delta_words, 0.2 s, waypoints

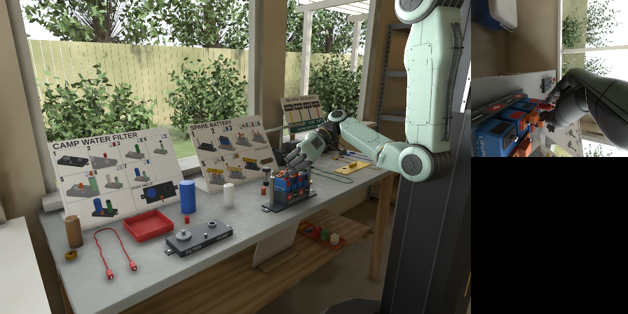R 183 349 979, -69 69 22, -35 -5 -94, 11, tips 19 35 149, 21 78 150, 9 52 83, -14 49 76. Base. Camera 481, 0 28 96, 100 1 0

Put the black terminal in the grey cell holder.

R right 0 tipaway 0 open 1t500500500i500500500m500500503r500500502 B500500500
